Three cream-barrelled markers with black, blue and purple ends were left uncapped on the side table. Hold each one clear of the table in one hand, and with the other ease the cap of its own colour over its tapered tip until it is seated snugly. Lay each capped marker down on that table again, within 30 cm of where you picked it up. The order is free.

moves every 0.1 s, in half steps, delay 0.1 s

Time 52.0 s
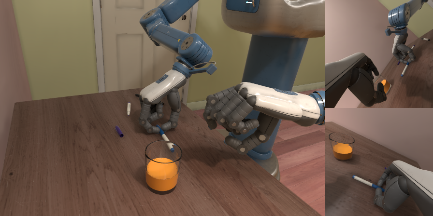C526 R503597405506598483405500468000t523552654i526578658m509564588r486561579l469560572e494532534 L534569359439579498576558472015t524459655i524407656m509438605r486443594l470444584e694521391

Rt500499500i500501500 L500496503
R501496502
Rt500499500i500501500
R500494503t500499500i500501500
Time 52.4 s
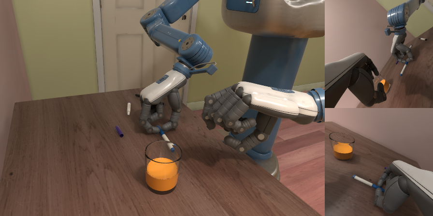C526 R503597405506598483405500468000t523551654i526579658m509564588r486561579l469560572e494532534 L534569359441580499577556470015t524459655i524407656m509438605r486443594l470444584e693518388

R500494503t500497500i499503500
Rt501494500i499508499m500499504r500499502l500499502
Rt501491500i499510499m500499508r500500505l501496504
Rt501490501i499510499m500499508r500499506l500498506
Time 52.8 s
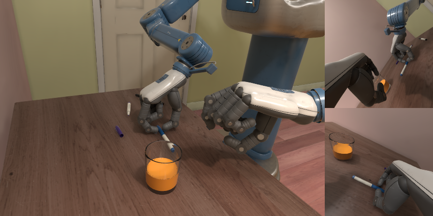C526 R503596405506598483405500468006t523547654i525585657m509563591r486561581l469559573e494532534 L534569359440580499577557470015t524459655i524407656m509438605r486443594l470444584e693518388

Rt500494500m500500509r500495507l501499504
Rt501499500m500500508r500496506l501499508
Rm500499507r500499506l501499506
Rm500500503r500501505l501499505
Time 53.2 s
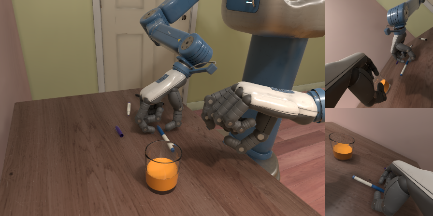C526 R503596405506598483405500468017t524540654i524593657m509563603r486556590l470556582e494532534 L534569359440580499577557470015t524459655i524407656m509438605r486443594l470444584e693518388

R501496502m500500502r500500503 L503496503
hold
hold
hold
R501492504
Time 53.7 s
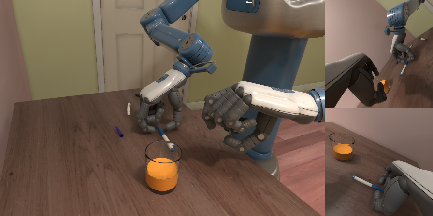C526 R503596404506598483405500468016t525541654i524593657m509562605r486557593l470555585e494532534 L534569359440580499577557470015t524459655i524407656m509438605r486443594l470444584e693518388

R499482506500502500500
R494468512503502500500
R488458523503502500500e483482504
R474456544506506501500e472478520
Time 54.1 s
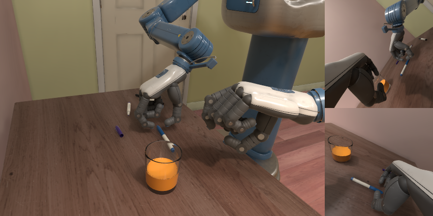C526 R502592406505598483405500469016t525541654i524593657m509562605r486557593l470555585e493531534 L534569359440580499577557470015t524459655i524407656m509438605r486443594l470444584e693518388

R460456563507508502500e467480532
R452462577508510501500e465484543
R448472585510510500500e466486548
R446480587511510501500e468486549
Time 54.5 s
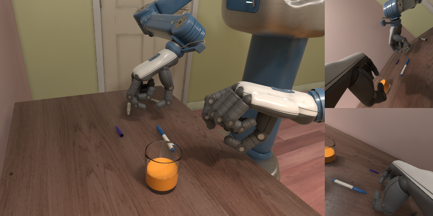C526 R494583420503599487403500476016t525541654i524593657m509562605r486557593l470555585e486527542 L534569359440580499577557470015t524459655i524407656m509438605r486443594l470444584e693518388

R446486587512512503500e470486549
R444490586512512503500e474488551
R444494586511512501500e476488553
R452502577511510501500
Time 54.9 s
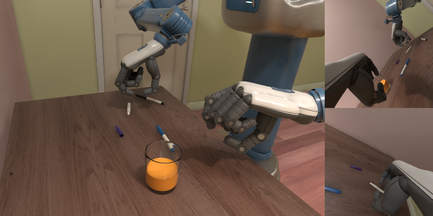C526 R482581439500600494401500484016t525541654i524593657m509562605r486557593l470555585e479525555 L534569359440580499577557470015t524459655i524407656m509438605r486443594l470444584e693518388

R460506563510508500500
R476508540
R491506520504502502500
R496504508
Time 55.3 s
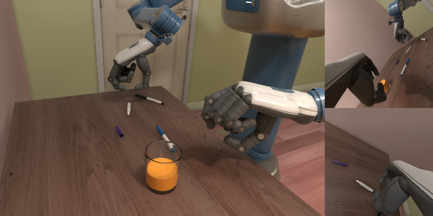C526 R474582450501600499401501489016t525541654i524593657m509562605r486557593l470555585e476524565 L534569360440580499577557470015t524459655i524407656m509438605r486443594l470444584e693518388

R500500503
hold
hold
R501510492
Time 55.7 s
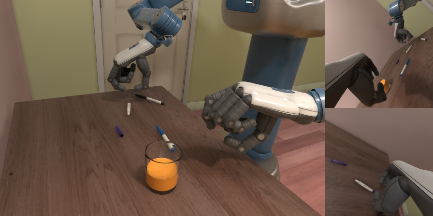C526 R474583451500600500401500489016t525541654i524593657m509562605r486557593l470555585e476524565 L534569359440580499577557470015t524459655i524407656m509438605r486443594l470444584e693518388

R502524480
R503538472e515510470
R503544472t500501500i500498500e515512470
R502542480t500504500i501495500e514514479
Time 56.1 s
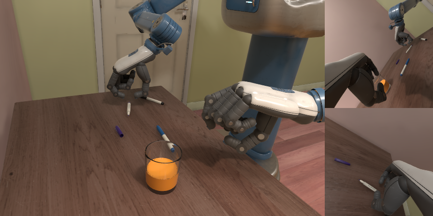C526 R474589446500600501401500489016t525541654i524593657m509562605r486557593l470555585e478526561 L534569359440580498577557470015t524459655i524407656m509438605r486443594l470444584e693518388

R502534490t500504500
R502520499t500504500i501495500
R501510502i500495500
R500504503t500502500i500495500
